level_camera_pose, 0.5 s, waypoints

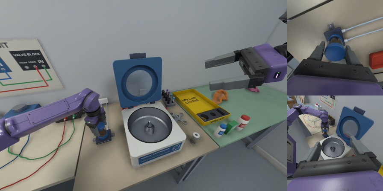R 205 111 274, -84 41 37, 27 -28 92, 94. L -243 461 337, 0 100 0, 19 0 98, 64. Base. Camera 554, 0 57 82, 100 0 0
R551528319416541537527472592094 L439615334500600500519500598064 B500500500

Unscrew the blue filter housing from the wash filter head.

L439615334500600500599500514064
